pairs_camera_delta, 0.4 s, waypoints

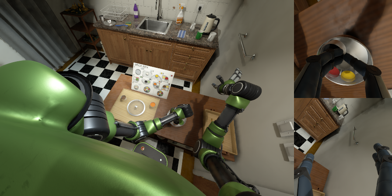R 504 -125 633, 49 -55 67, 51 -44 -74, 126, tips 0 -75 146, 12 74 147, -12 74 147. L 238 187 865, 12 61 78, -72 -49 49, 0, tips 0 9 144, 12 -8 145, -12 -8 145. Base. Camera 1729, 0 -52 -86

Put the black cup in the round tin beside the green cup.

R: position x=+0 y=+0 z=+0 thumb thumb_x=+0 thumb_y=+0 thumb_z=+0 index index_x=+0 index_y=+0 index_z=+0 middle middle_x=+0 middle_y=+0 middle_z=+0 | L: position x=-1 y=+14 z=+20 rotation rx=+0.6 ry=-0.2 rz=+0.1 thumb thumb_x=+0 thumb_y=-12 thumb_z=-6 index index_x=+0 index_y=+9 index_z=-4 middle middle_x=+0 middle_y=+9 middle_z=-4 | base forward=+0 left=+0 turn_left=+0.0
